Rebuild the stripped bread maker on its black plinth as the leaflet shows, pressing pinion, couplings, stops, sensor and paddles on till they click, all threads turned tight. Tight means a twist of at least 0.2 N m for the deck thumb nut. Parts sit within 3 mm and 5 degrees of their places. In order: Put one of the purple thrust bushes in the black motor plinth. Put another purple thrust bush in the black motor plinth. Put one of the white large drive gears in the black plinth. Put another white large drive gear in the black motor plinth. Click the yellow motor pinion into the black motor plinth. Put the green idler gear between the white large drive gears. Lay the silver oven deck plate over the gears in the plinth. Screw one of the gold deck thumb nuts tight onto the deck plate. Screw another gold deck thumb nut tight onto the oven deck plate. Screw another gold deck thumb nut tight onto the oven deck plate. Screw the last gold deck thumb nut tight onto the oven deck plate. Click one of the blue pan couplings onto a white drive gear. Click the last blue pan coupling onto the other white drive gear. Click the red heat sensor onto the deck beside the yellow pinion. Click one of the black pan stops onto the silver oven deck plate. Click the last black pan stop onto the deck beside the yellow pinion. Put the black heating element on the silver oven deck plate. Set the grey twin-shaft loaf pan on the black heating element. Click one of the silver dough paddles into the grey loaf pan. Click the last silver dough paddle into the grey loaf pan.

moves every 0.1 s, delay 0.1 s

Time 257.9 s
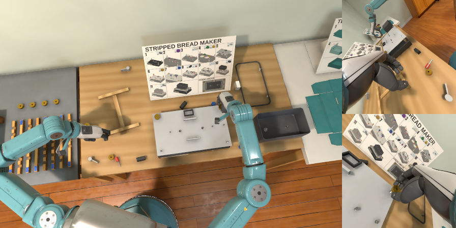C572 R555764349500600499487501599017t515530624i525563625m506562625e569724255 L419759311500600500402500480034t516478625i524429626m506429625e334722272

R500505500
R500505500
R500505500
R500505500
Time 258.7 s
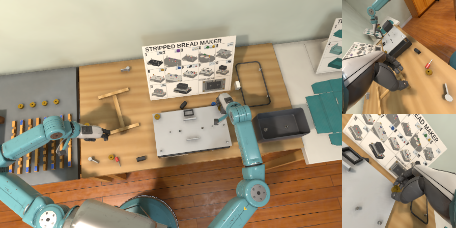C572 R555768349500600499487501599017t515530624i524562625m506562625e569726254 L419759311500600500402500480034t516478625i524429626m506429625e334722272

hold
R499501500500500500500
hold
hold
Rt502509498i499494498m500497499
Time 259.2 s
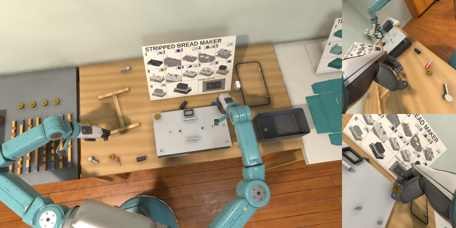C572 R555768349500600500486500599020t515529625i524564626m506563625e569726254 L419759311500600500402500480034t516478625i524429626m506429625e334722272

Rt501503500i499498500m500499500
Rt500499500i500501500m500501500
Rt500499500i500501500m500501500
Rt500498500i500502500m500502500
Rt500498500i500502500m500502500
Rt500495500i500507500m500506500
Rt500495500m500508500
Rm501505500
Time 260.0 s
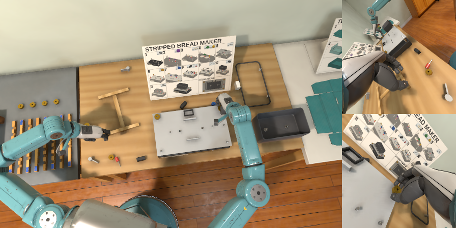C572 R555768349500600499486501599028t515525625i524568626m506568625e569726254 L419759311500600500402500480034t516478625i524429626m506429625e334722272

hold
hold
hold
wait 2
R509498513
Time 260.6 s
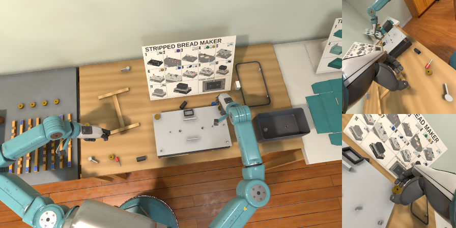C572 R555768349500600500486500599034t515523624i524571626m507572625e569726254 L419759311500600500402500480034t516478625i524429626m506429625e334722272

R515497523501499500500
R503498512
R487499496
R477500497
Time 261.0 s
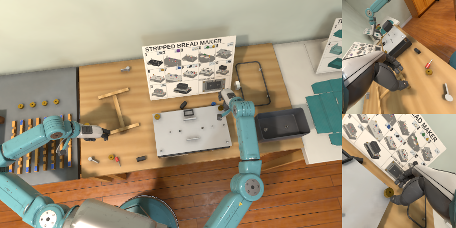C572 R557767353500600500485500599035t510521624i524571626m507572625e565726258 L419760311500600500402500480034t516478625i524429626m506429625e334722273

R473500502t506501500e496496504
R479500486500499500500t508505499
R492500466t509512499
R513501473t502506499
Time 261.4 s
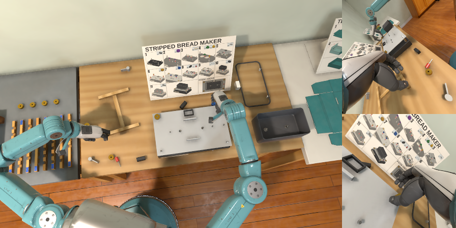C572 R549767347501600501484500599035t517522624i524571626m507572625e570725253 L418760311500600500402500480034t516478625i524429626m506429625e334722272

R525501495499499501500t499501500
R533502502
R533502499t498498501m498493499
R518501514i498496499m499495499 L501499499
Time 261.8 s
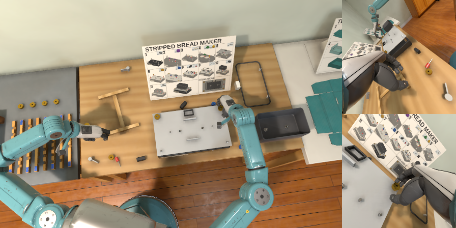C572 R560767346500600500483500599037t516523624i526578627m507572625e572726251 L418760311500600500402500480034t516478625i524429626m506429625e334722272

R497501533500500500500i497491498m500499500
R481500525i499497499
R478500502i500501500
R478500495i501501501e505498497
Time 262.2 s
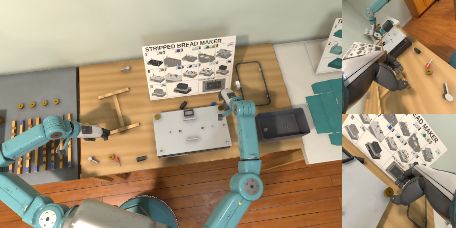C572 R557767353500600500483500599035t510521624i523570625m507571625e565726258 L418760311500600500402500480034t516478625i524429626m506429625e334722273

R474500502500499500500t505501500e496497504
R478500488t507504500e511499490
R491500466t508511499e530501471
R512501471500500501500t503507499e525501474
